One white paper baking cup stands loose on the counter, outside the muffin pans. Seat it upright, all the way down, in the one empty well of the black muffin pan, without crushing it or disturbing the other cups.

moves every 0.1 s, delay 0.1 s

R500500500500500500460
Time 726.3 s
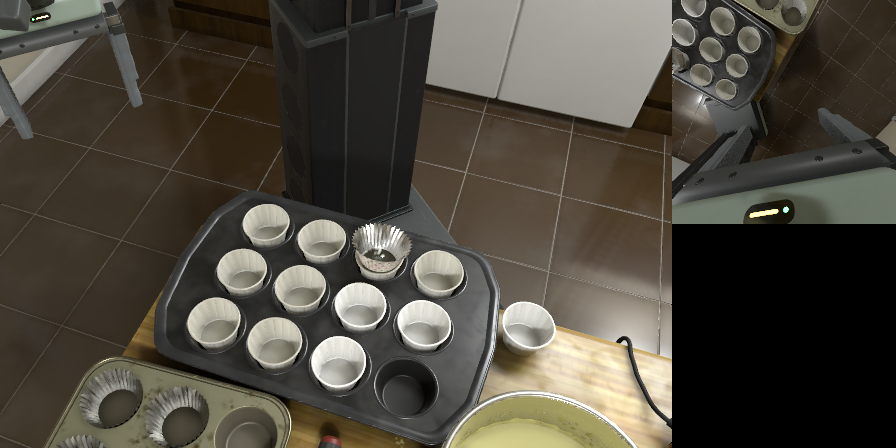C552 R431616385500600500410500456110e449549402

R508500496500500500460
R520500490500500501460
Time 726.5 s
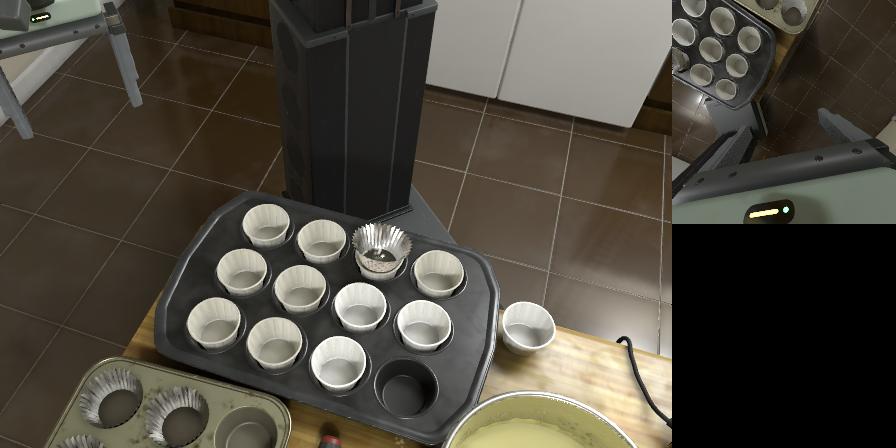C552 R431616385500600500410500456110e449549402

R534500484499501501500
R544500479499501501460
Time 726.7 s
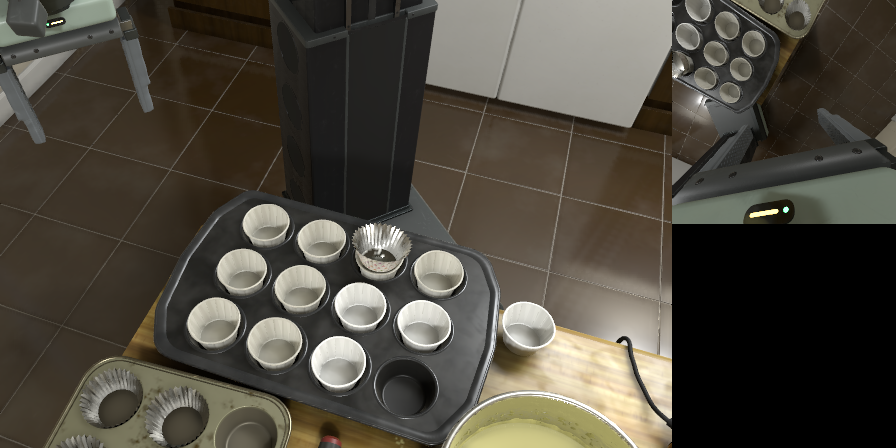C552 R436616382499600500410499457092e453549401

R549500477499501502460
R551500476499501502460
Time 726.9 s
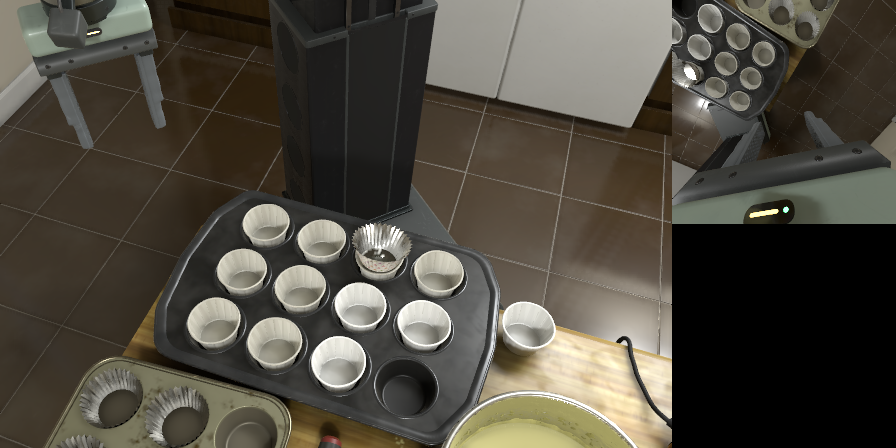C552 R446616377497600499410497457053e462549398

R551500477499501501484
R551500478499501501500
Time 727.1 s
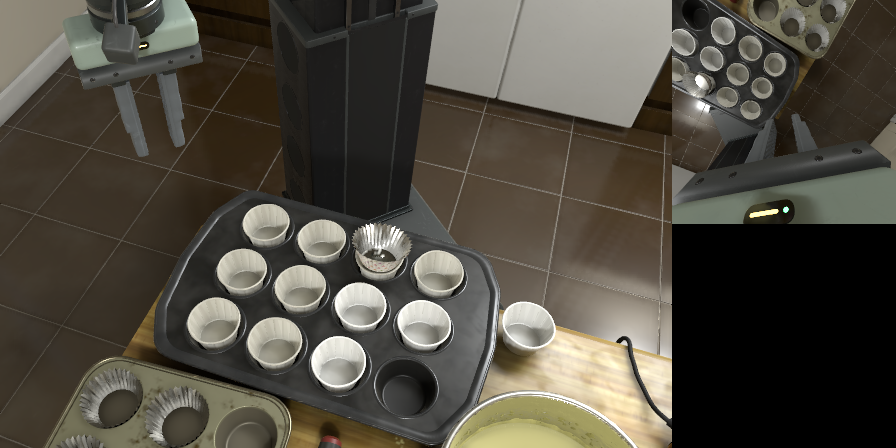C552 R457616372495600499409495458022e472549395

R551500479499501501500
R552500480499501501500
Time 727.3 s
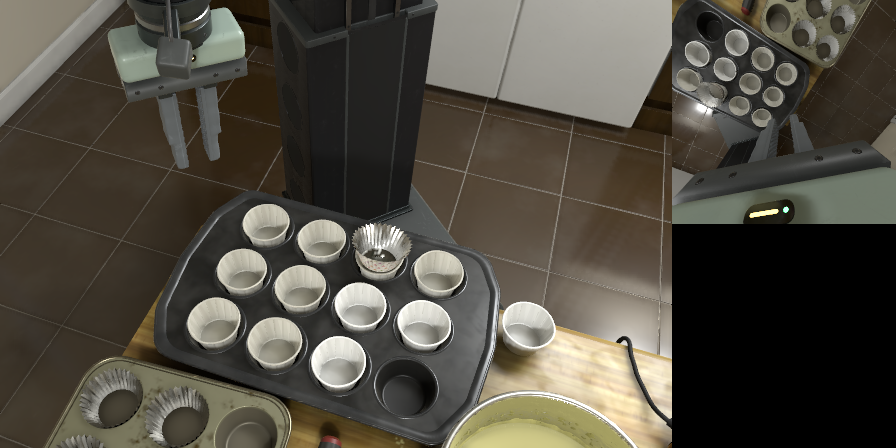C552 R468616367494600498409494459022e482549391

R551500482499501501500
R552500483499500501500
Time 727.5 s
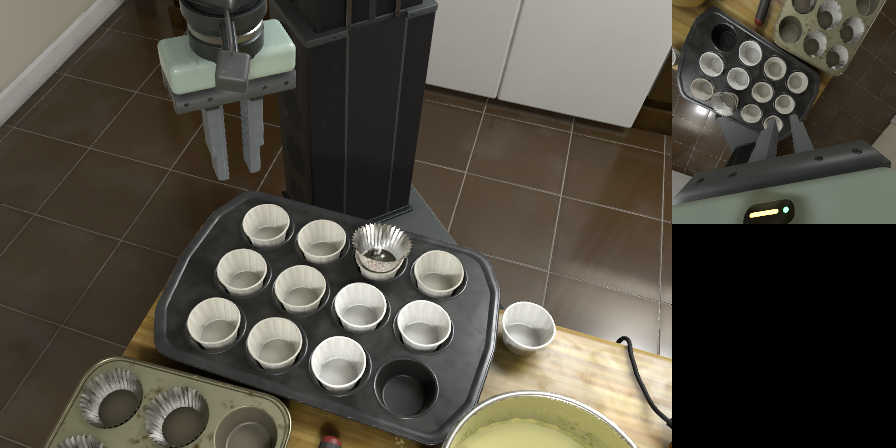C552 R479616363493600498409492460022e492549388

R553500485499501501500
R553500486499501501500
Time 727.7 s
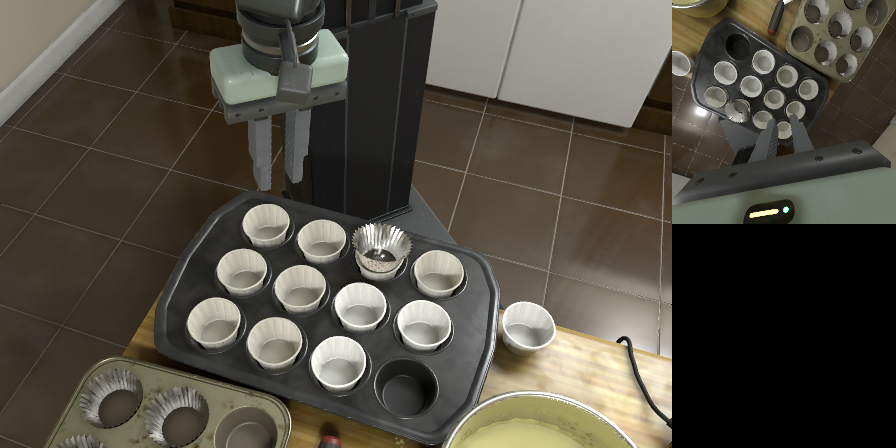C552 R490616359491600497409491460022e502549386

R553500488499501501500
R553500489499501501500
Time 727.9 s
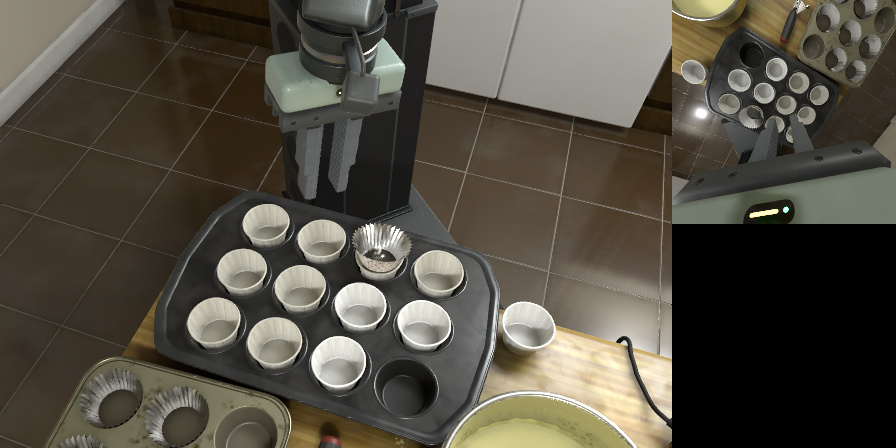C552 R502615357490599497409489461022e512549384

R554500491499501501500
R554500492499501501500
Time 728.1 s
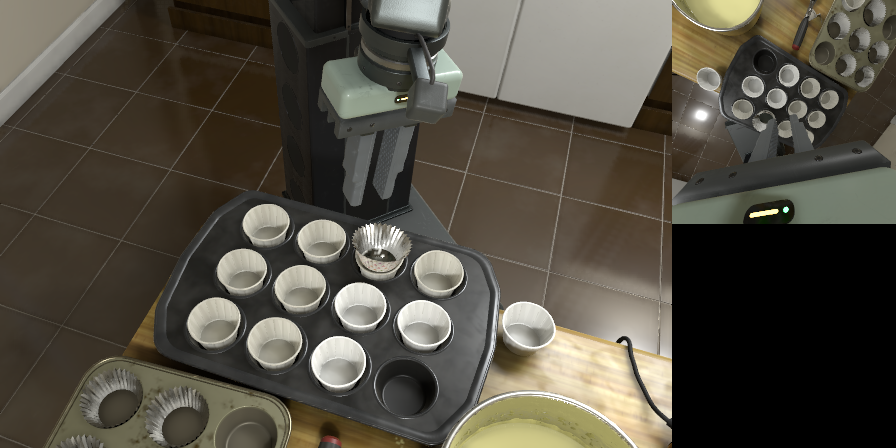C552 R513615354488599496408488462022e522549382

R554500493
R555499494499500501500
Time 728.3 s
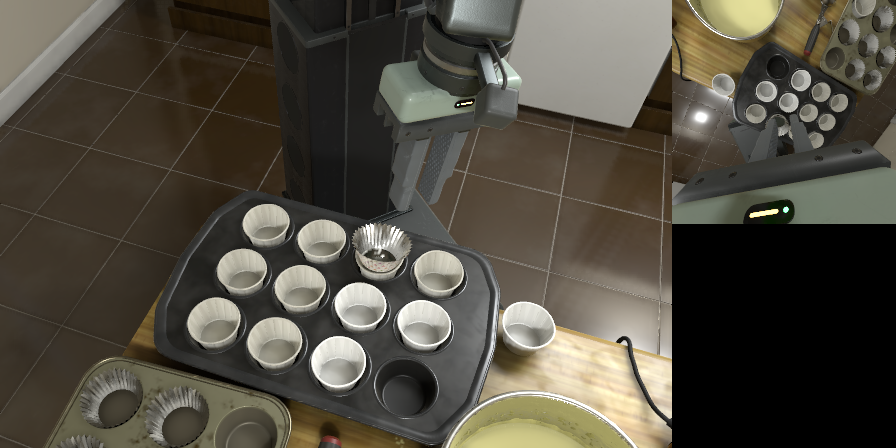C552 R525615353487599496408486463022e532549381

R555499495499501501500
R555499497499501501500
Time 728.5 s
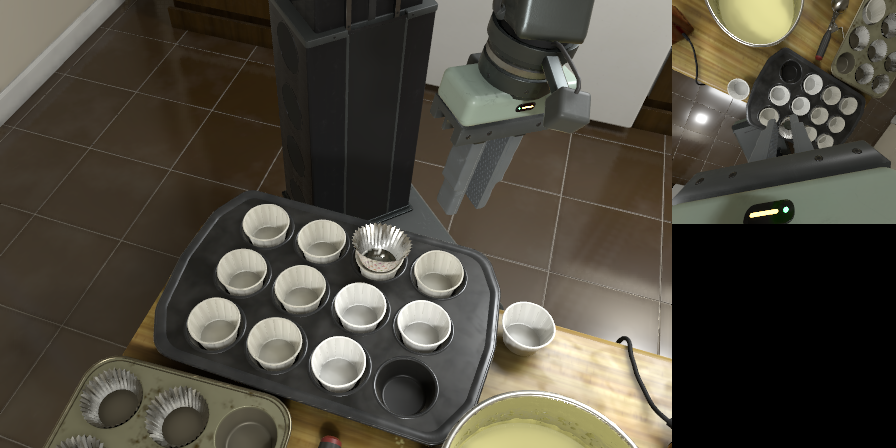C552 R540615351485599495408484463022e548549380

R555500497499501501500
R556500498
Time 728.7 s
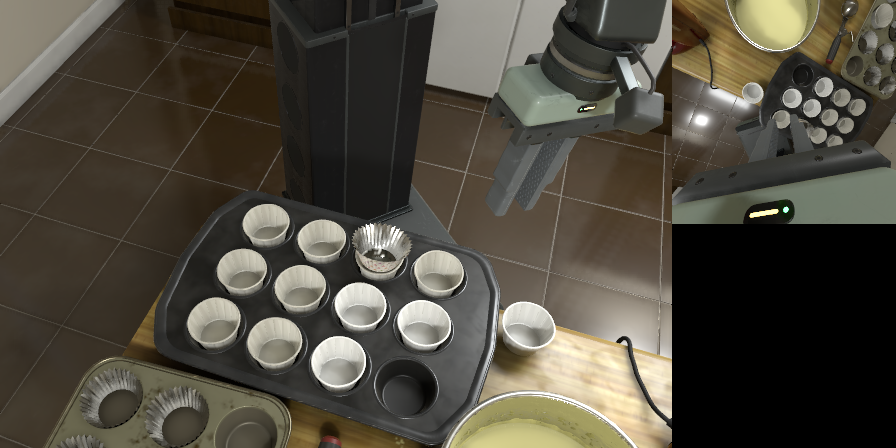C552 R549615351484599494408483464022e553549380

R549499498499501500500
R537499499
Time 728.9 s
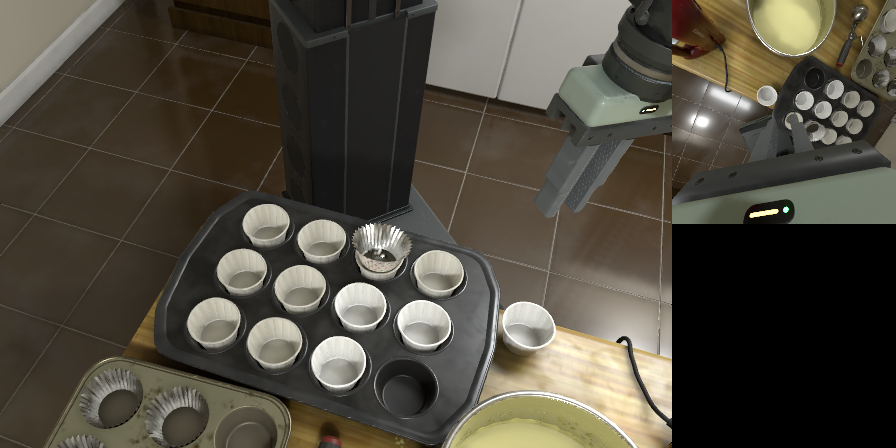C552 R563615350483598494408482465022e568549379

R522500499500500500500
R509501500
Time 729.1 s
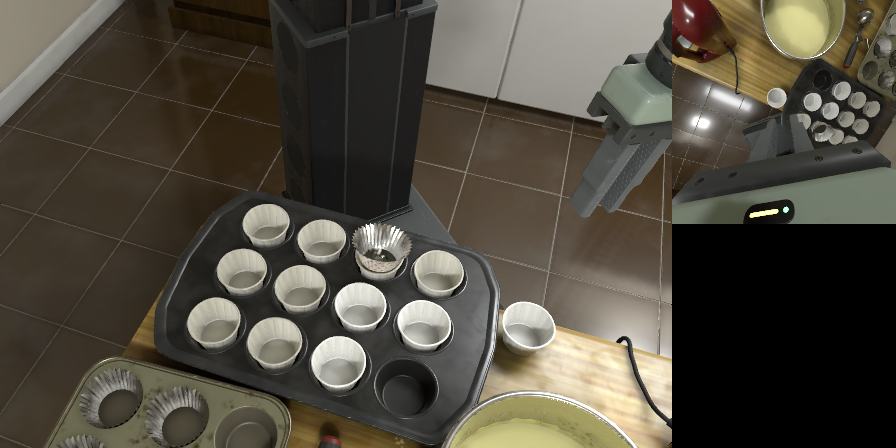C552 R567615350483598493408482465022e571549379

hold
hold
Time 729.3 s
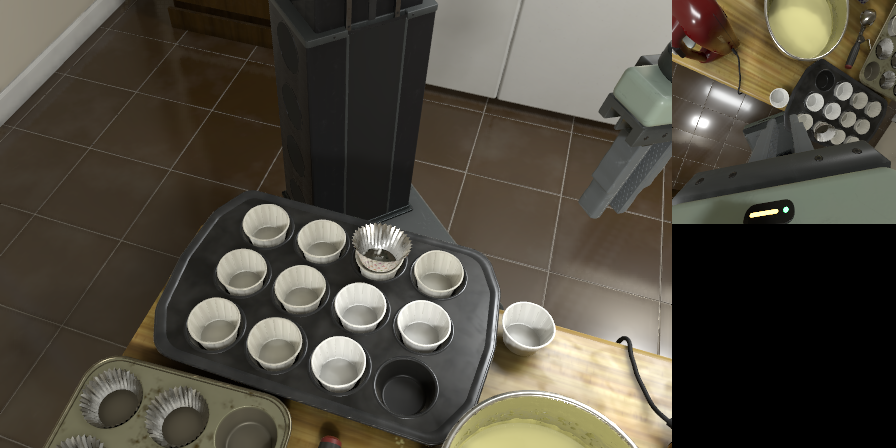C552 R568615350483598494408481465022e573549379

hold
R500501500
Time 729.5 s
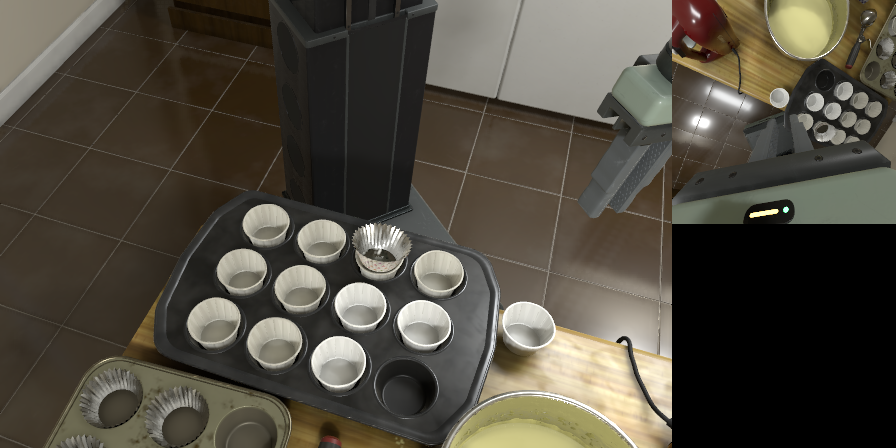C552 R568615350483598494408482465022e573549378

R500505500e500505500
R500511500e500511500
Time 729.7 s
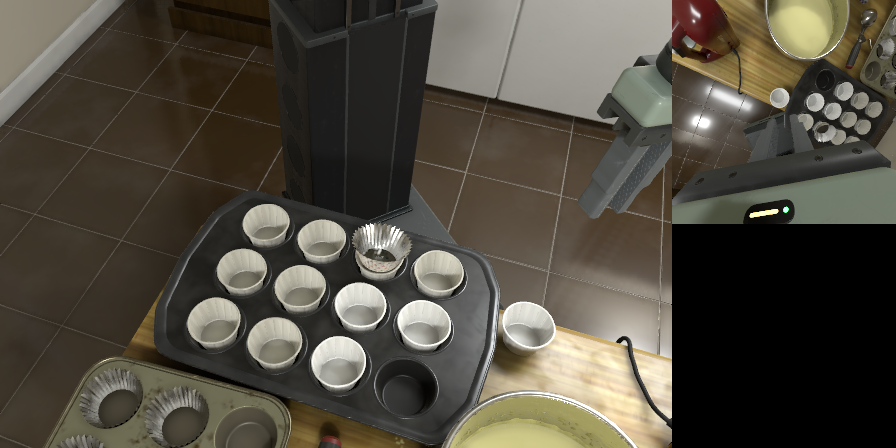C552 R568616350483598494408482465022e572550379

R500517499e500518500
R500523499e499521499
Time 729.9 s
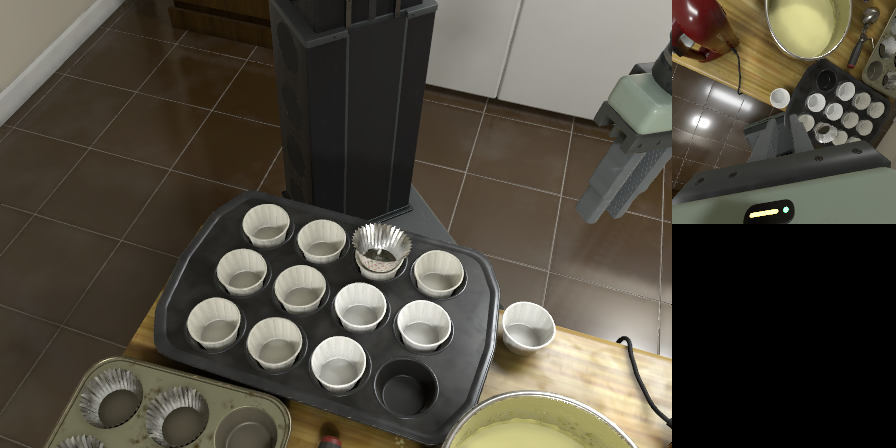C552 R568618350483598494408482465022e572551379

R500527500e498522500
R500530501e497523500
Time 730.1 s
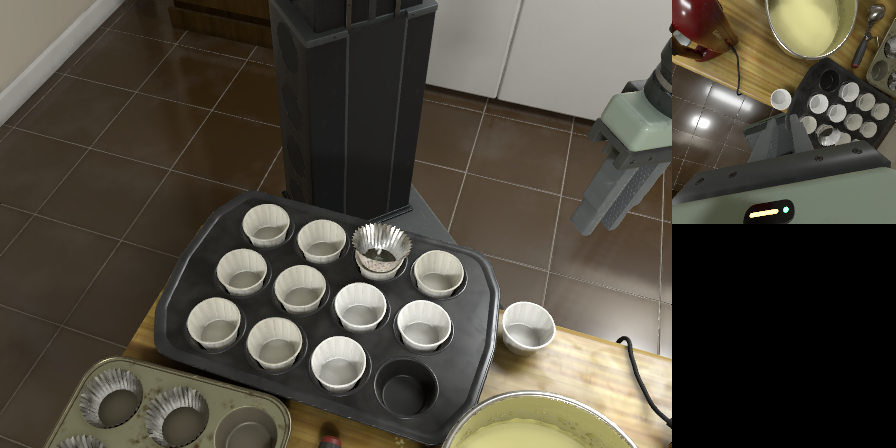C552 R568624350483598494408482465022e572558378

R500528500e499522500
R500528500e499522500
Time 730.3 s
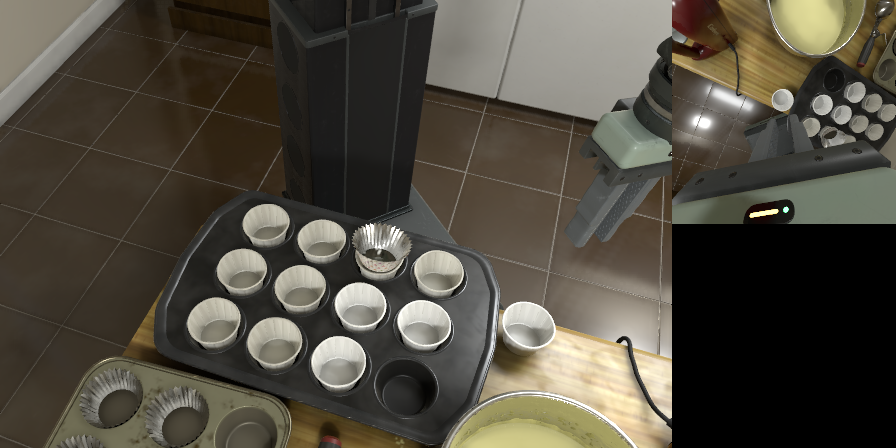C552 R568629350484599494408483465022e572563378

R500528500e500522500
R499529500e499522500
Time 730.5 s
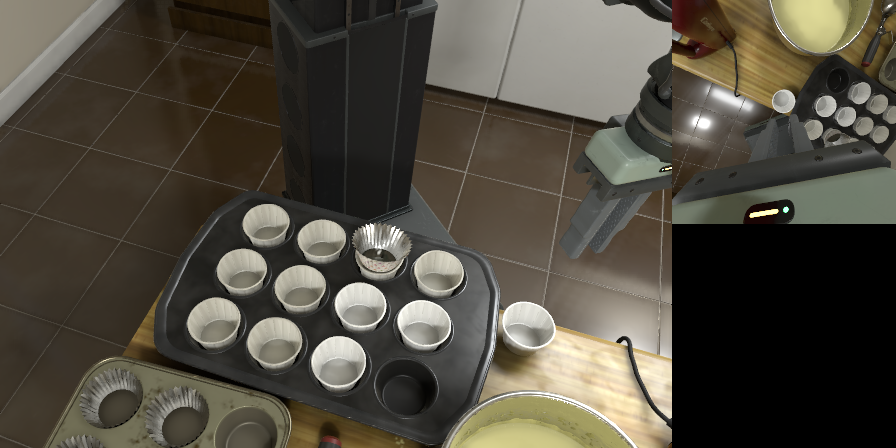C552 R569633350484599494408483465022e572566378

R499529500e499522500
R500528500e500522500
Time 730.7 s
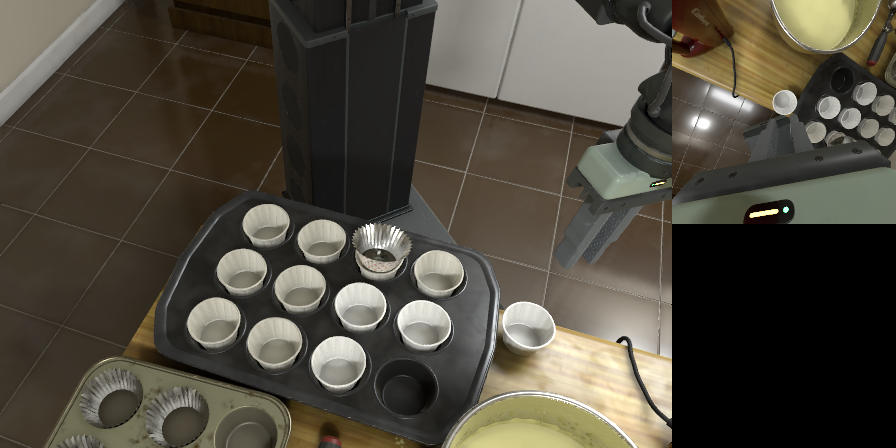C552 R568638350484599494408483465022e572571378

R500529500e500522500
R500528500e500522500
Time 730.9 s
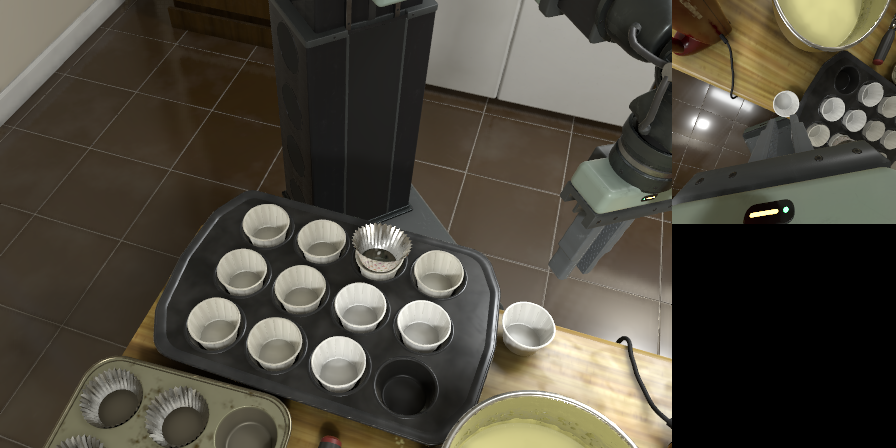C552 R568643350484599494408483465022e572576378

R500528500e500522500
R500529500e500522500
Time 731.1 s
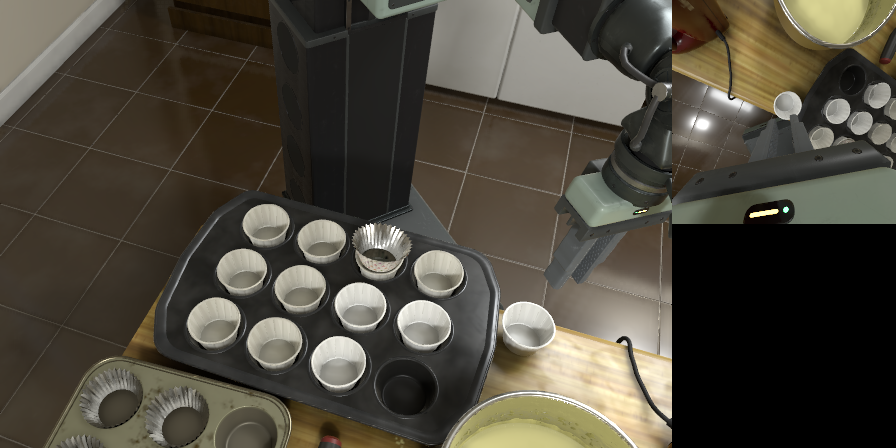C552 R568648350484599494408483465022e572581378

R500528500e500522500
R500528500e500522500
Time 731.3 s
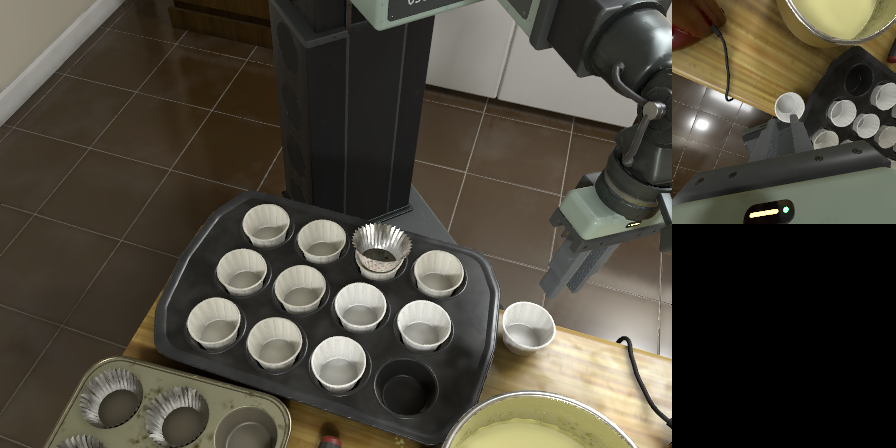C552 R568654350484599494408483465022e572588378

R500526500e501522500
R500523500e502522501
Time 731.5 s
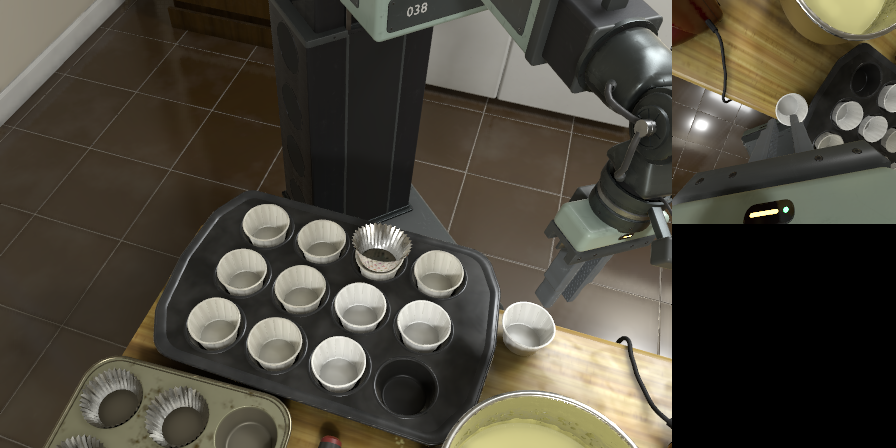C552 R568658350484598494408483465022e572591378

R500517500e502517501
R500508500e501508500
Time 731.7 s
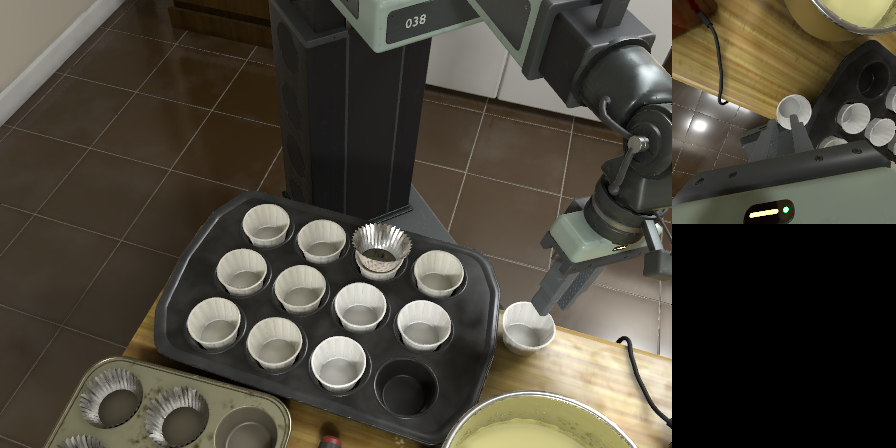C552 R568663350483598494408482465022e572596378

hold
hold
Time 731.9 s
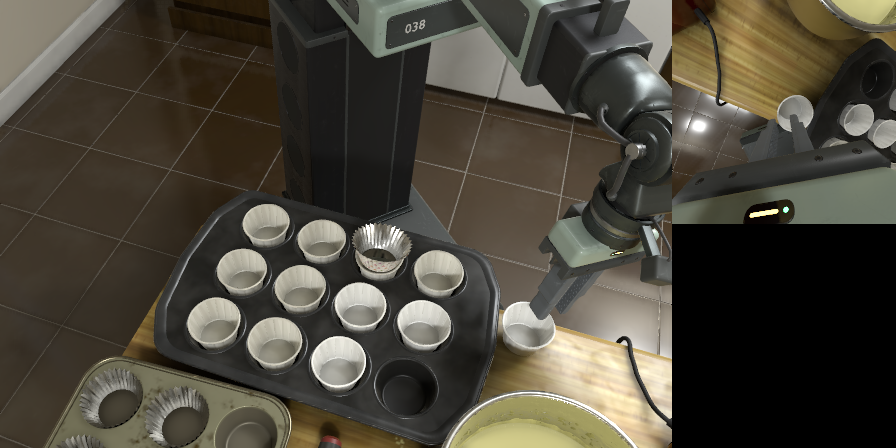C552 R568664350483598494408482465022e572598378

R502500498
R504500497
R503500497
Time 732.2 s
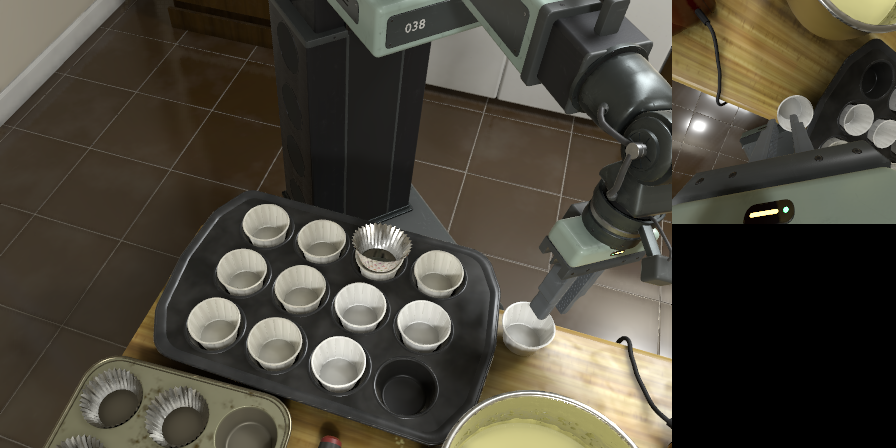C552 R569664349483598494408482465022e573598378

R501500499
hold
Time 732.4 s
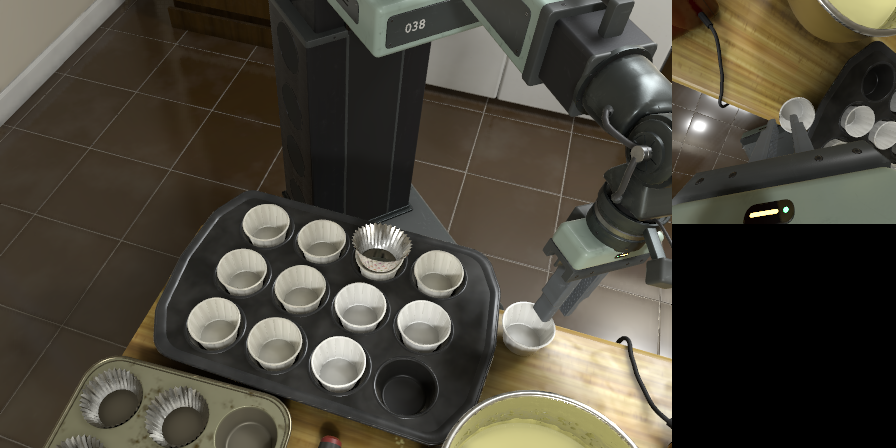C552 R569664349483598494408482465022e573598377

hold
hold
R500505500e500505500
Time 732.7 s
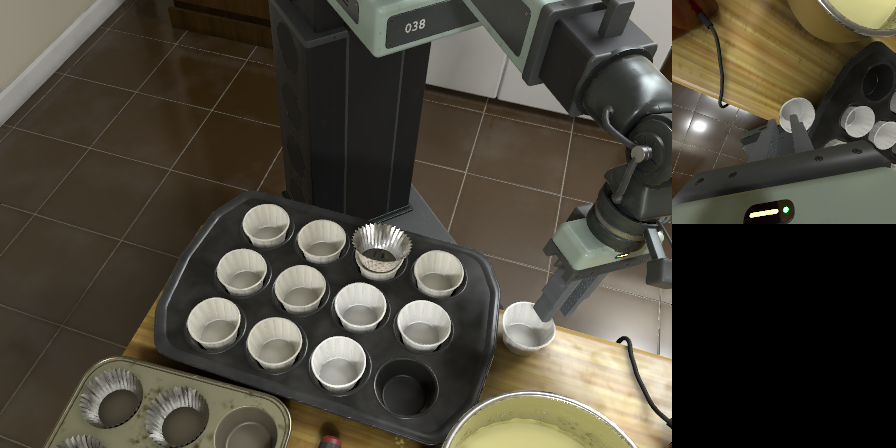C552 R569664349483598494408482465022e573598377

R500512500e500512500
R500516500e500516500
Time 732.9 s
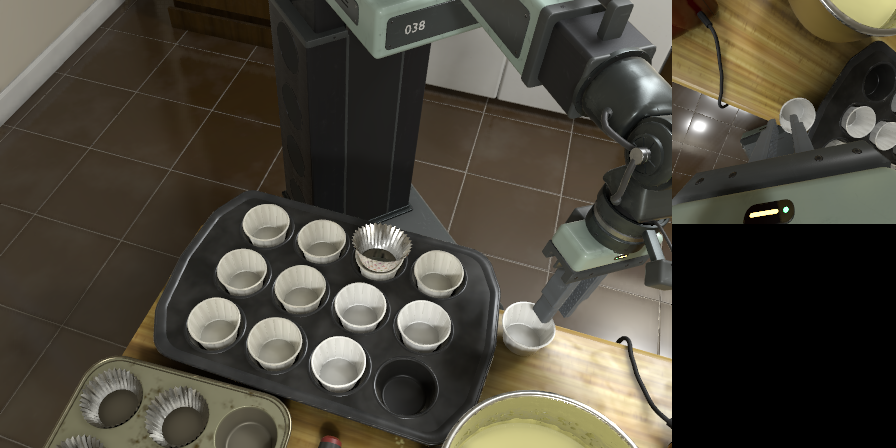C552 R569665349483598494408482465022e573598377

R500513500e500513500
R500506500
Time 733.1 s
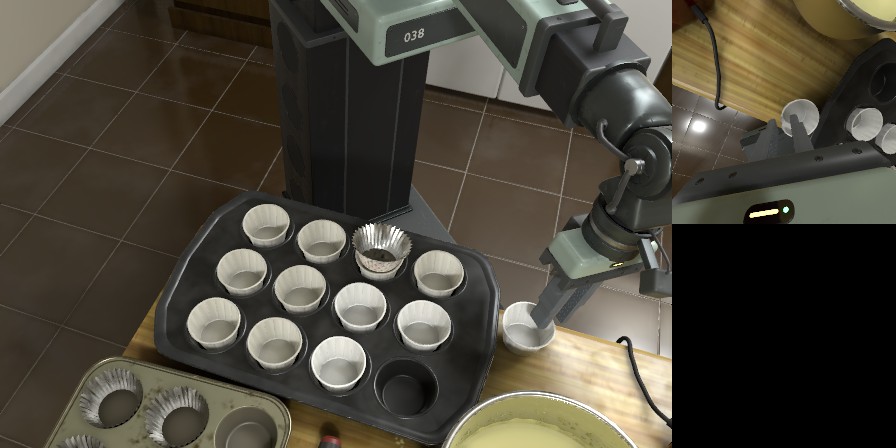C552 R569668349483598494408482465022e573602377

hold
hold
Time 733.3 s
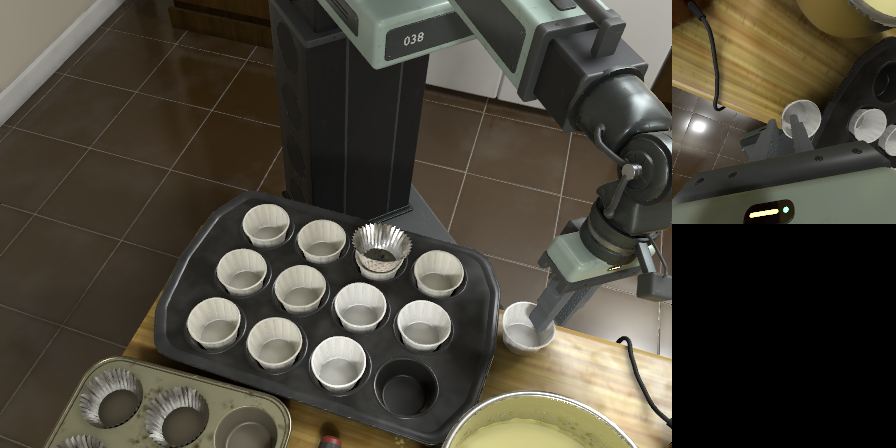C552 R569669349483598494408482465022e573603377

hold
R500500500500500500478
hold
